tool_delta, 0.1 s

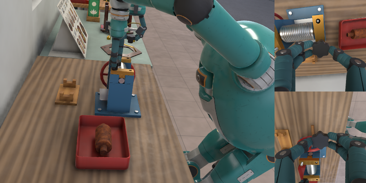R 19 363 1256, 0 100 -1, 99 1 15, 30, tips 0 -24 144, 12 23 145, -12 23 146. L -28 385 1005, 0 100 0, -6 0 -100, 32, tips 0 26 145, 12 -23 147, -12 -23 147. Base. Camera 590, 5 44 90, 99 -12 0

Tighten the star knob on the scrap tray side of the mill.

R500500500500500500485t500529488i500474489m500476491 L500500500500500504484t500484495i500512496m500512496 B500500500
